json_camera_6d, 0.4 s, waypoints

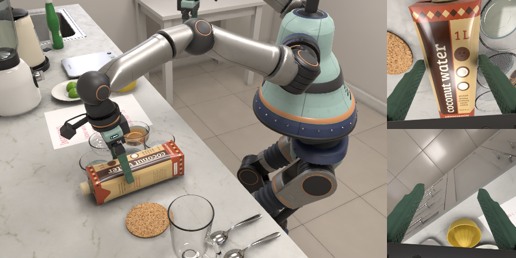R -12 -303 1208, -2 81 58, -29 56 -78, 80. L -170 90 855, 12 75 65, -49 -52 70, 80. Camera 643, 2 -81 -58
{"right": {"position": [-0.012, -0.303, 1.208], "rotation": [0.958, 0.182, -0.221, -0.286, 0.555, -0.781], "gripper": 0.080}, "left": {"position": [-0.170, 0.090, 0.855], "rotation": [-0.865, 0.400, -0.303, -0.488, -0.525, 0.698], "gripper": 0.080}}

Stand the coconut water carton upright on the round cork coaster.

{"right": {"position": [-0.012, -0.303, 1.208], "rotation": [0.958, 0.182, -0.221, -0.286, 0.555, -0.781], "gripper": 0.080}, "left": {"position": [-0.165, 0.123, 0.883], "rotation": [-0.865, 0.400, -0.303, -0.487, -0.524, 0.698], "gripper": 0.080}}
